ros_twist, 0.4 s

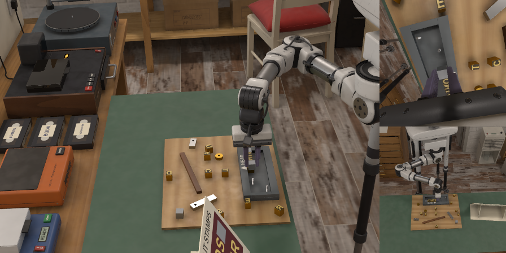R 580 -85 74, -1 0 -100, 97 -24 -1, 20. Base. Camera 1080 1266 1150, -19 -81 -55, -96 26 -5

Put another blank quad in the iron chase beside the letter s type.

twist: {linear: {x: 0.000, y: 0.000, z: -0.042}, angular: {x: -0.01, y: -0.02, z: -0.02}}
gripper: {position: 0.000}
cmd_vel: {linear: {x: 0.000, y: 0.000}, angular: {z: 0.000}}
